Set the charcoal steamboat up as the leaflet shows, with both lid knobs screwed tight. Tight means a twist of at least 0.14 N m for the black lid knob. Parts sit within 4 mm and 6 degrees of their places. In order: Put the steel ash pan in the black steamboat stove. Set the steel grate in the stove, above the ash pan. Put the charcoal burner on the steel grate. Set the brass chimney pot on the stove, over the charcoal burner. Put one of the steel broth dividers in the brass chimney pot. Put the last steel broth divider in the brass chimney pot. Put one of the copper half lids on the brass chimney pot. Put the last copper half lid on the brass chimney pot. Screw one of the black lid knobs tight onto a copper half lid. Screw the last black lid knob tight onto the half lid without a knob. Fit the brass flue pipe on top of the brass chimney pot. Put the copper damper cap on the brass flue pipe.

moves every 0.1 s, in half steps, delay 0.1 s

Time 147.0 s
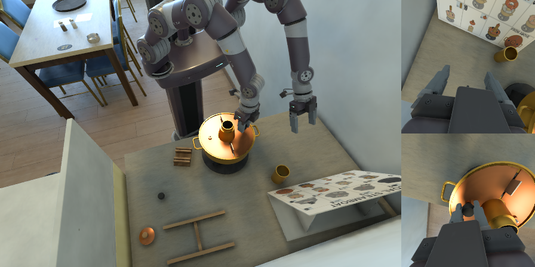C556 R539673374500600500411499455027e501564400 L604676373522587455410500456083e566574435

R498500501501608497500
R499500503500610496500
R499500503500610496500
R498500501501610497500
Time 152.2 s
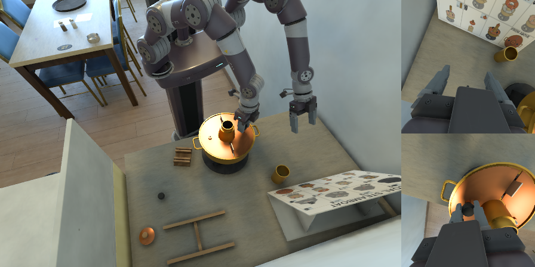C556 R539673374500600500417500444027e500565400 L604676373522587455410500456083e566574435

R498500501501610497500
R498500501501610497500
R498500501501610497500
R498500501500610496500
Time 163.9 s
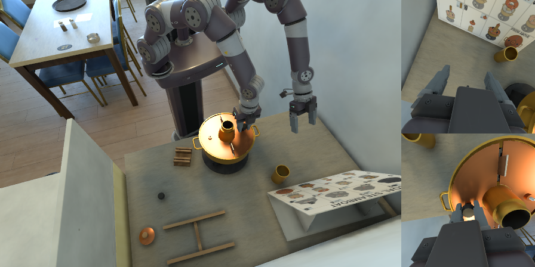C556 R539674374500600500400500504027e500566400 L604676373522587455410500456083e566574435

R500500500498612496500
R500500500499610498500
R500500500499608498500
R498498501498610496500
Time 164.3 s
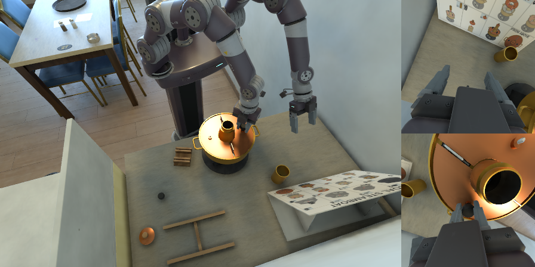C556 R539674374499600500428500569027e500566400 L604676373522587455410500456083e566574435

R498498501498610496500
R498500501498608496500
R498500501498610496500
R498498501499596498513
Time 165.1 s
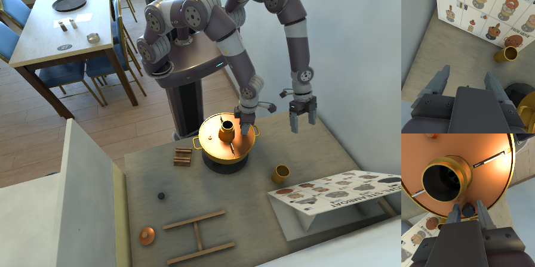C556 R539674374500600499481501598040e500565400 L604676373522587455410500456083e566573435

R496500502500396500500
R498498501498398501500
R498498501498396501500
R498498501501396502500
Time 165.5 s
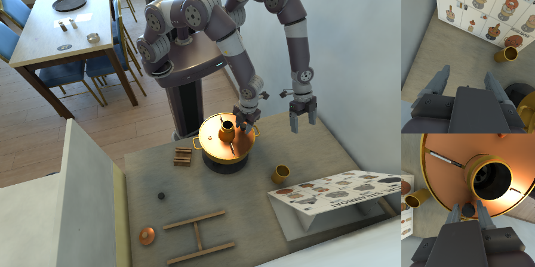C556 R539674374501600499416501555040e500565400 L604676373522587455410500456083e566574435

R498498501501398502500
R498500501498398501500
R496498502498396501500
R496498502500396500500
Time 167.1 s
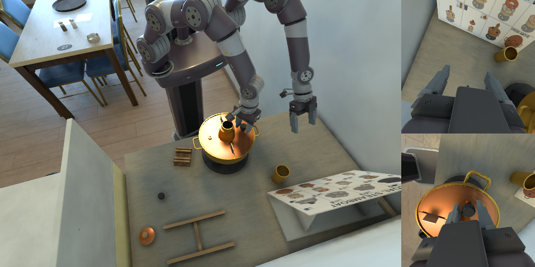C556 R539674374499600499585500447040e501566400 L604676373522587455410500456083e566574435

R498498501500484500500
R498498501499562498500
R498498501499596498500
R498498501501604497500
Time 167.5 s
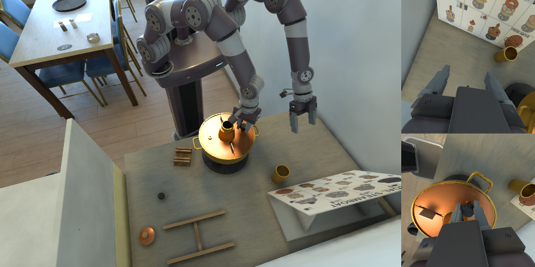C556 R539674374500600499562500421027e501566400 L604676373522587455410500456083e566574435

R498500501501602497500
R498500501499602498500
R498500501499602498500
R498498501501604497500
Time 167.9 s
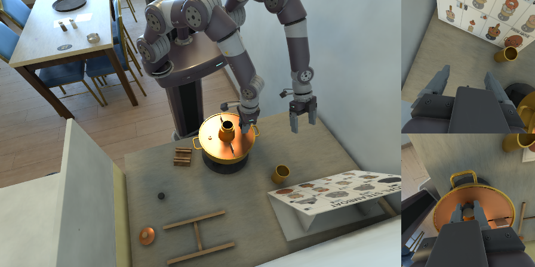C556 R539674374499600500488500401027e501566400 L604676373522587455410500456083e566574435

R498498501499602498500
R498500501499602498500
R498500501501602497500
R498498501501604497500
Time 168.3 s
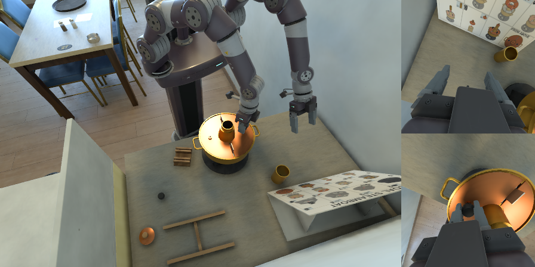C556 R539674374500600500428500430027e501566400 L604676373522587455410500456083e566574435

R498500501499602498500
R498500501499602498500
R498498501501602497500
R498498501501602497500
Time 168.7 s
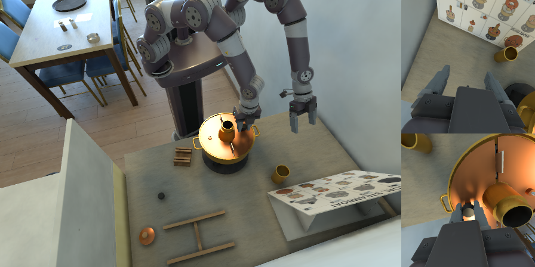C556 R539674374500600500401500511027e501566400 L604676373522587455410500456083e566574435

R498500501499602498500
R498500501499594498500
R498500501498560496500
R498500501498520496500
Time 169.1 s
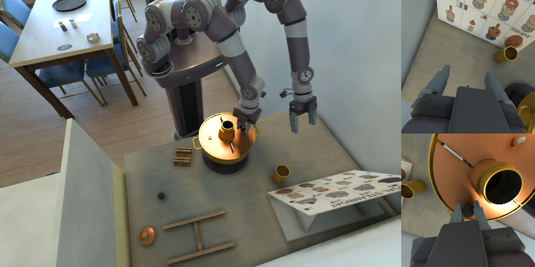C556 R539675374500600500420500561027e501566400 L604676373522587455410500456083e566574435

hold
hold
R498500501499514498500
R498500501499530498500
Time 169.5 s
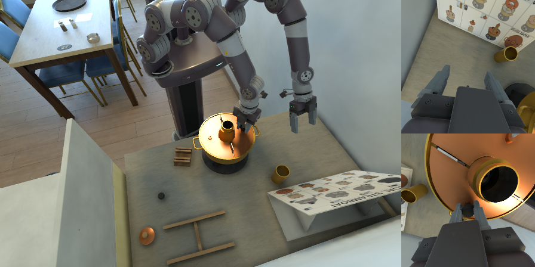C556 R539675374500600500426500567027e501566400 L604676373522587455410500456083e566574435

R498498501499536498500
R498498501499536498500
R498498501499534498500
R498500501499536498500
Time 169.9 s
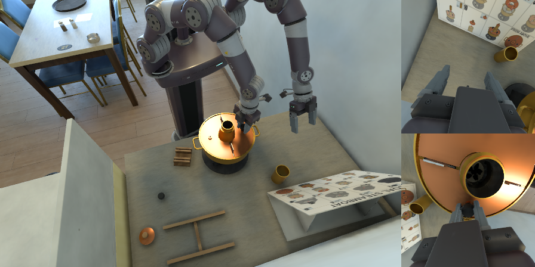C556 R539675374500600500444500583027e501566400 L604676373522587455410500456083e566574435

R498500501499536498500
R498498501499534498500
R498498501499526498500
R498498501500494500500
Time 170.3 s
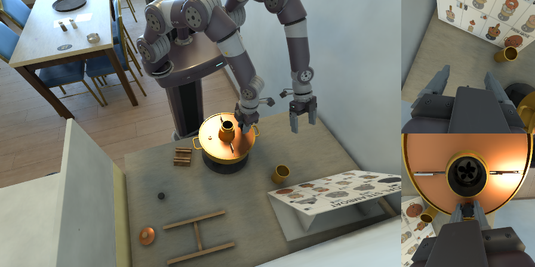C556 R539675374500600500466500594027e501566400 L604676373522587455410500456083e566574435

hold
hold
hold
hold
R496498502500510500500
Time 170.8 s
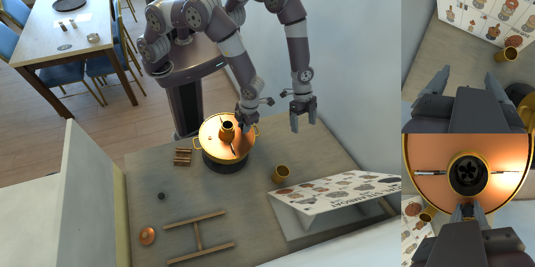C556 R539675374500600500461500592027e501566400 L604676373522587455410500456083e566574435

R496498502500520500500
R498498501500516500500
hold
hold
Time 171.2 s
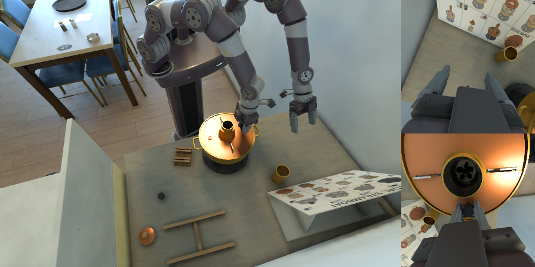C556 R539675374499600500469500595027e501566400 L604676373522587455410500456083e566574435

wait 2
R496498502500494500500
R496498502500488500500
R498498501
R498498501500498500512
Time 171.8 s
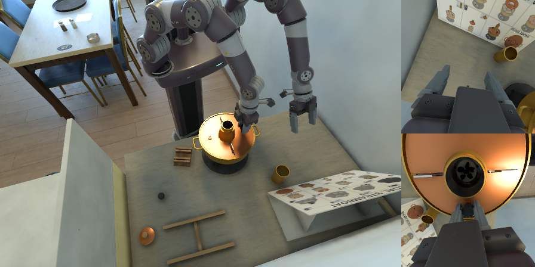C556 R539675374499600500464500593027e501566400 L604676373522587455410500456083e566574435

hold
R498498501
hold
R498496501
R498486501
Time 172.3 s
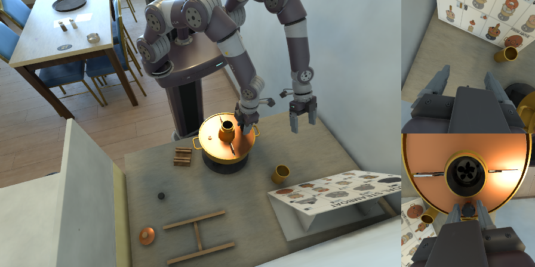C556 R539674374499600500464500593039e501566400 L604676373522587455410500456083e566574435

R498472501499498498500
R496450500499490498500
R492432498500478500500
R478432489501468502500
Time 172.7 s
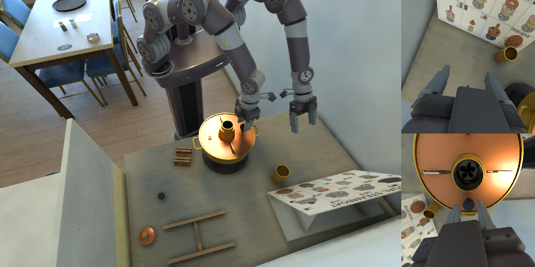C556 R538663373500600500453500588039e497560402 L604676373522587455410500456083e566574435

R464440479501460502515
R448456467500452500500
R433476459500448500500
R422498451501442502500
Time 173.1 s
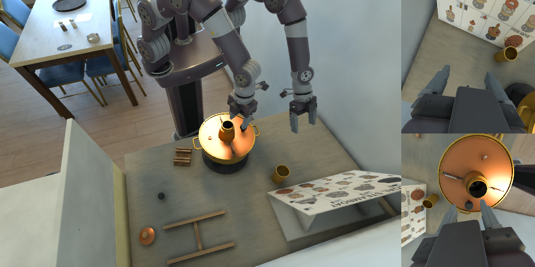C556 R526655365501600500424500565054e488553402 L604676373522587455410500456083e566574435

R415516448499438503500
R414528451498436501500
R415536452498434501500
R418542453499436503500
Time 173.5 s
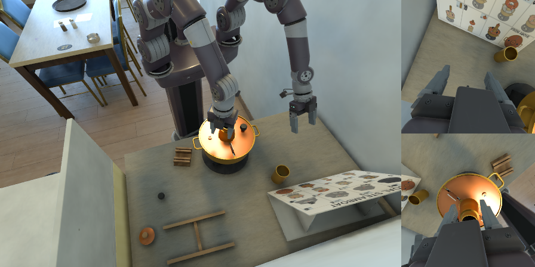C556 R510661356501600500404501527054e480554395 L604676373522587455410500456083e566574435

R421544454499436503500
R420546452498434501500
R418548453498434501500
R415548452499434503500
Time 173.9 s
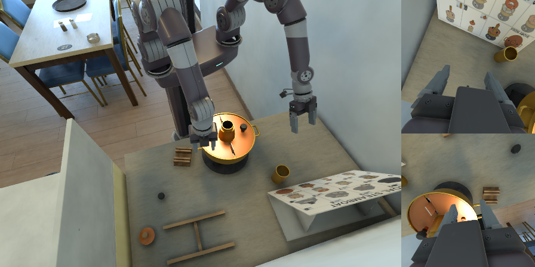C556 R494671345501600500402501478054e474560385 L604676373522587455410500456083e566574435

R417548452499436503500
R417548452498436501500
R415548452498434501500
R417548452498436501500
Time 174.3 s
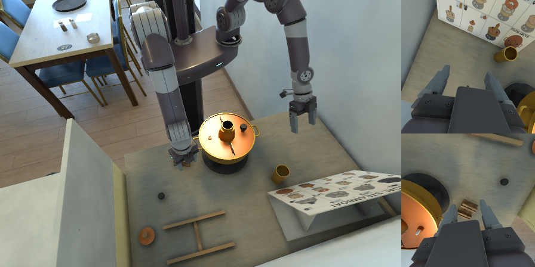C556 R474682333501600501429501430054e465568375 L604676373522587455410500456083e566574435

R417550452498436501500
R417550452499434503500
R421550454499436503500
R427546457498442501500
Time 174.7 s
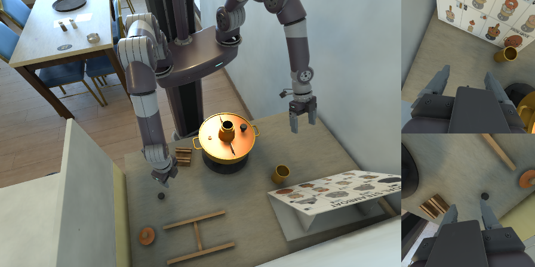C556 R459692323500600502465502406054e455580366 L604676373522587455410500456083e566574435

R435542464498448501500
R453530475496460502500
R472518486496476502500
R488508495498490501500
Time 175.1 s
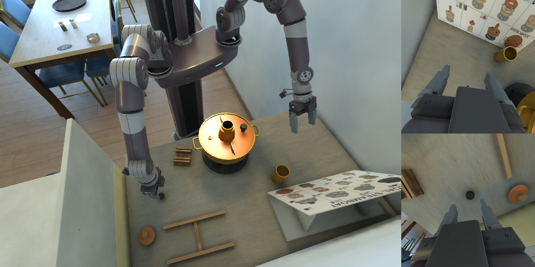C556 R448699317500600501495501400054e449589362 L604676373522587455410500456083e565574435

hold
hold
hold
hold
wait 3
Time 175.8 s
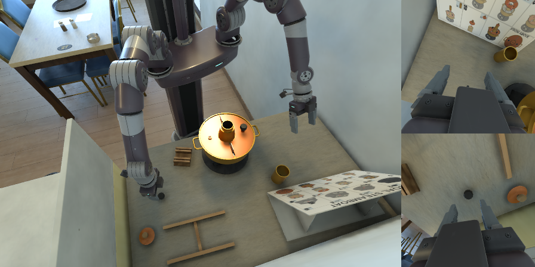C556 R448699317500600500496500400054e449589362 L604676373522587455410500456083e566574435

R502506504
R504516503
R507534501500498500500
R509550500
R507558501
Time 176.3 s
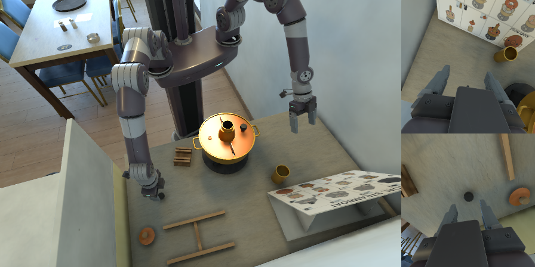C556 R449705317500600501496501400054e449596360 L604676373522587455410500456083e566574435

R504554500497500499500
R501540502
R499522503
R500508504
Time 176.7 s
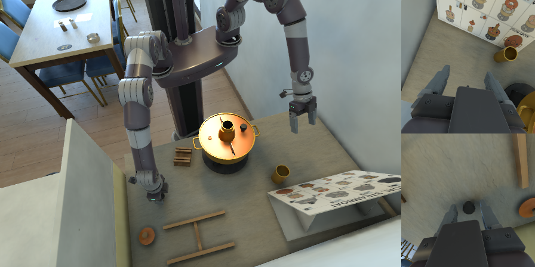C556 R450716316500600500496500400054e450604358 L604676373522587455410500456083e565574435

hold
R501498502
R500498500500500500460
R501498502500500500460
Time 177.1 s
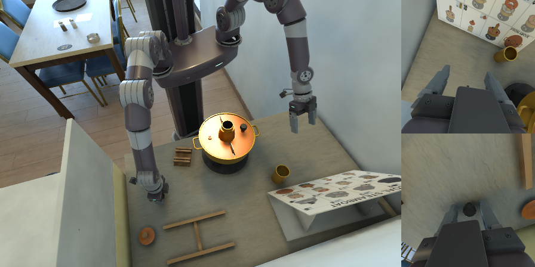C556 R450717317500600500496500400054e450604358 L604676373522587455410500456083e566574435

R501496502500500500460
hold
hold
R499498503
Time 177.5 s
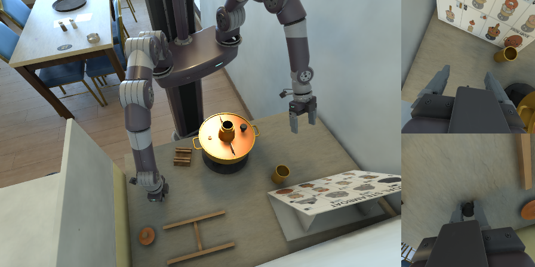C556 R450717316500600500496500400027e450604358 L604676373522587455410500456083e566574435

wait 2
R501486502
R501470502498498501500
R503448505500488500500
R507430510500476500500
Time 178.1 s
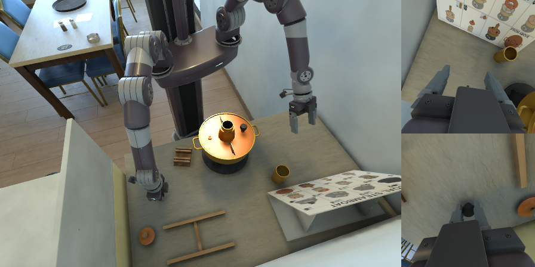C556 R450709317500600499503499400027e450598359 L604676373522587455410500456083e566574435

R519422519500464500500
R530422527501454502500
R540426535503450501500
R543430543502448499500
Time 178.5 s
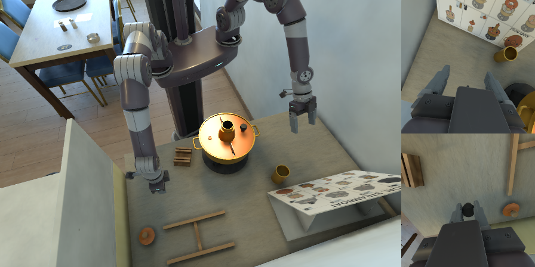C556 R456695322500600499531499405027e454582365 L604676373522587455410500456083e566574435

R548434547502448499500
R552438549503448501500
R555440552503446501500
R555444552502448499500
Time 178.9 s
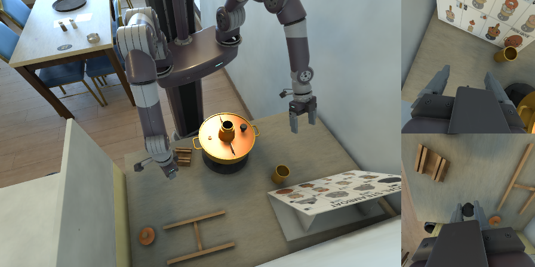C556 R467681332500600499565500424027e460569374 L604676373522587455410500456083e566574435

R555444552502448499500
R555444552502448499500
R554446553502448499500
R557446556502448499500
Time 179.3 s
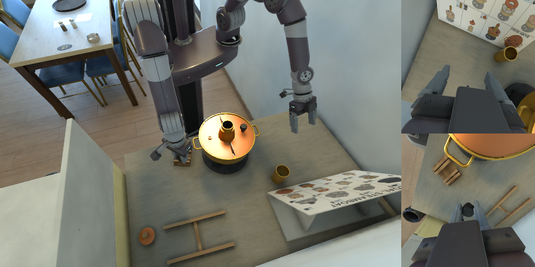C556 R480668345500600499591500460027e465558385 L604676373522587455410500456083e566574435

R557452556502448499500
R560456556502448499500
R564464559502448499500
R564474561502448499500
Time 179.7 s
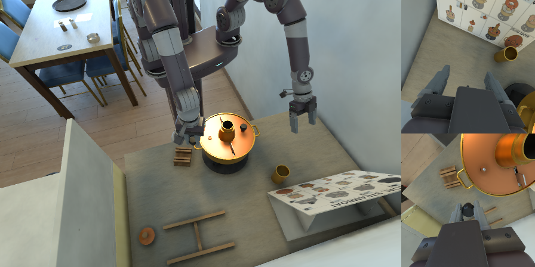C556 R493660357500600499600500497027e470551396 L604676373522587455410500456083e566574435

R560492556502452499500
R554510550502456499500
R539528538500464500500
R522540524499472498500
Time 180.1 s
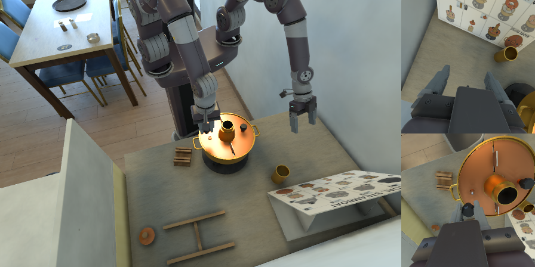C556 R503663366500600500596501527027e476551400 L604676373522587455410500456083e566574435

R510536510501484497500
R502528504
R499514503
hold
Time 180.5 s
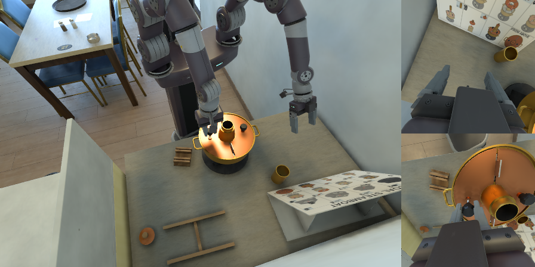C556 R503668366501600500595499531027e479554397 L604676373522587455410500456083e566574435

R499498503
hold
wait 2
R497498499
hold
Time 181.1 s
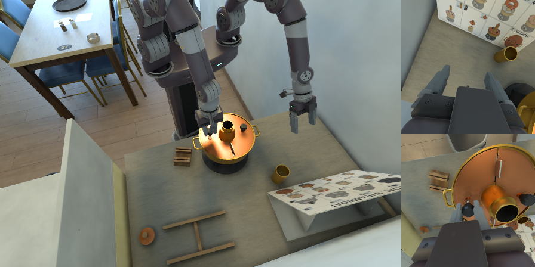C556 R503668366501600500595499531027e479554397 L604676373522587455410500456083e566574435

R498500501
hold
R498498501
hold
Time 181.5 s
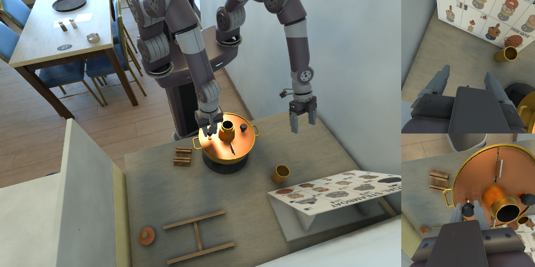C556 R503669366501600500595499531027e479554397 L604676373522587455410500456083e566574435

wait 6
R499500503
R499502503
R499502503499500503500
R499502503
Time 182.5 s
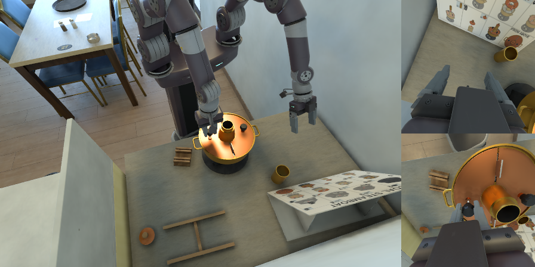C556 R503669367499600500595501531027e479554397 L604676373522587455410500456083e566574435

R501504502
R500504500
R500504500
R499504503
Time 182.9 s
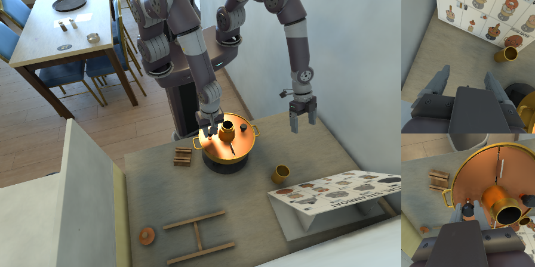C556 R504670366499600500595501531027e480555397 L604676373522587455410500456083e566574435

R500504504
R498504505
R496504505
R495504503
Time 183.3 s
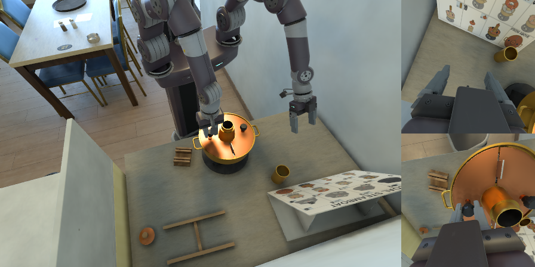C556 R504671367500600499595501531027e480556396 L604676373522587455410500456083e566574435

R495506503
R494506501
R493504499
hold
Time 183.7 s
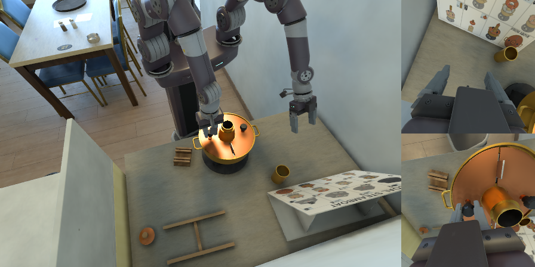C556 R504671367500600500595500531027e480556396 L605676374522587455410500456083e566574435

R496504497
R499504498
R501500502
R500498504
